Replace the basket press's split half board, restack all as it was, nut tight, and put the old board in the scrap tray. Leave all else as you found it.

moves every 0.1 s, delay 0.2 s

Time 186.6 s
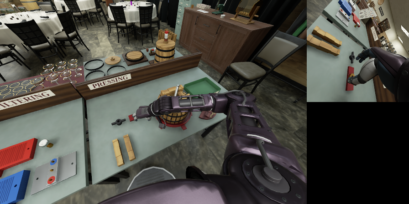C552 R482629316491597523400492495055t513505605i520573605m505573605r492534556l482533550e573578308 E486552

R474528455507481497500
R473531455506482497500
R474535458505486498500
R476540461503491499500
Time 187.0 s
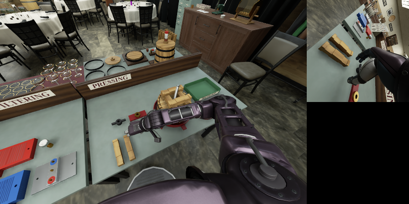C552 R473639300488595529405497470055t513505605i520573605m505573605r492534556l482533550e562588308 E486552

R483538472
R491533483
R497521493500499500500
hold
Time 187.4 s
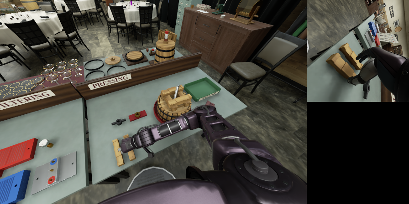C552 R465653287486594531408500460055t513505605i520573605m505573605r492534556l482533550e554600303 E486552

hold
R499500500
hold
hold
hold
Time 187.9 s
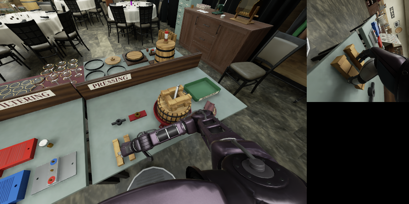C552 R465657286486594531409500459055t513505605i520573605m505573605r492534556l482533550e553601302 E486552

hold
R499500501
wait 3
R499509501t500504500i500495500m500495500
R499517503501500500500
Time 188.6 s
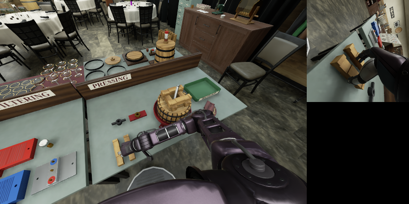C552 R465657286486594531409500459055t513505605i520573605m505573605r492534556l482533550e553601302 E486552

R499520503t500504500i500495500m500495500
R500517502501499500500t500504500i500495500m500495500
R500510500t500504500i500495500m500495500
Rt500504500i500495500m500495500
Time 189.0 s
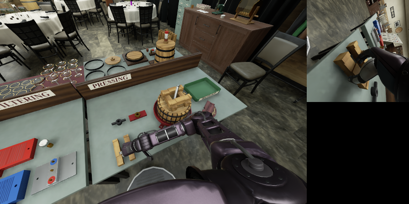C552 R465663288486594532409500459046t513509605i520567605m505568605r492534556l482533550e553603301 E486552

Rt500504500i500495500m500495500
Rt500504500i500495500m500495500
Rt500504500i500495500m500495500
Rt500505500i500495500m500495500
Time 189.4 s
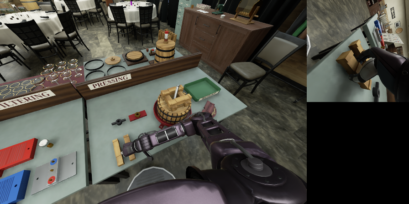C552 R465664287486594532409500458036t513513605i520562605m505562605r492534556l482533550e553603301 E486552

Rt500505500i500495500m500495500
Rt500501500i500499500m500499500
Rt500510498i499496499m500496498r500500499l501500499
Rt501519495i499492497m500492496r500500497l501500498
Rt502526492i499489496m500489495
Rt502524493i499489497l501500498
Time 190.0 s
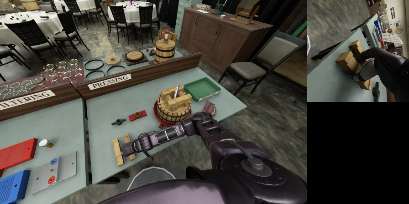C552 R465664287486594532409500458028t513517605i520558605m505558605r492534555l482533550e553603301 E486552

Rt502524493i498488497m499488496r500500498l501500498
R499493499r500500498
R499480500r500500498l500500498
R503466503
R511455509r500500498l500500498e514472518
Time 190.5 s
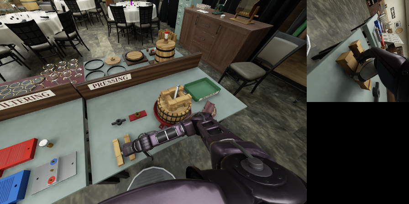C552 R465663287486594532409500458026t513518605i519557605m505557605r492534552l483533547e553602301 E486552

R521451516e524464519
R528451522500501501500e532458517
R532455525r500501498l500501499
R534457527499500502500
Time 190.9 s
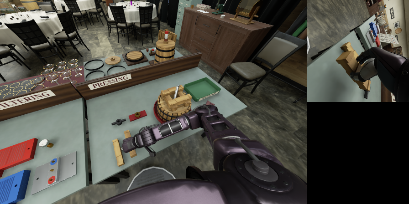C552 R469649290486594532409500458026t513518605i519557605m505557605r492533550l482533545e558594306 E486552

R534459528499500502500
R534460529
R534461529500501502500
R535460530500501502500t501524493r500501499l500501499
